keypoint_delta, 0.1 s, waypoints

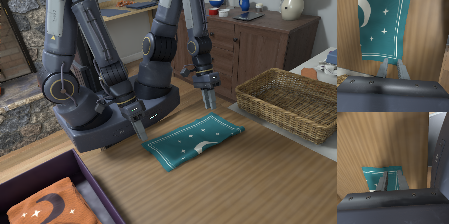R -138 512 635, 26 93 -25, -46 35 82, 24. L 110 510 781, 12 92 -37, -48 38 79, 24. Base. Camera 558, -6 55 83, 100 10 0

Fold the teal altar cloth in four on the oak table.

R499501502500499496500500495 L501501500
